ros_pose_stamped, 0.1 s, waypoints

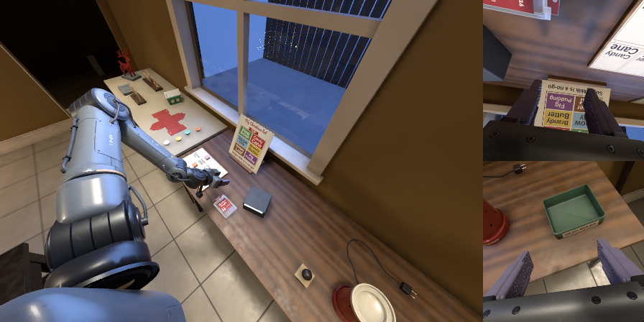R 371 -400 137, 71 -1 -71, -1 -100 0, 94. L 356 523 122, 64 19 -74, -24 97 5, 62. Base. Head 59 51. Camera 199 66 838, 33 55 -77, 86 -51 0
right_pose: {position: {x: 0.3712, y: -0.3999, z: 0.1368}, orientation: {x: 0.924, y: -0.005, z: 0.382, w: 0.003}}
right_gripper: {position: 0.0940}
left_pose: {position: {x: 0.3558, y: 0.5225, z: 0.1222}, orientation: {x: -0.103, y: 0.928, z: 0.064, w: 0.354}}
left_gripper: {position: 0.0617}
base: {forward: 0.0000, left: 0.0000, turn_left: 0.000}
head: {pan: 1.031, tilt: 0.882}

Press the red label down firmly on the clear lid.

right_pose: {position: {x: 0.3715, y: -0.4003, z: 0.1372}, orientation: {x: 0.925, y: -0.002, z: 0.379, w: 0.003}}
left_pose: {position: {x: 0.3818, y: 0.5834, z: 0.1479}, orientation: {x: -0.109, y: 0.927, z: 0.058, w: 0.353}}
left_gripper: {position: 0.0816}
base: {forward: 0.0000, left: 0.0003, turn_left: -0.001}
head: {pan: 1.028, tilt: 0.883}
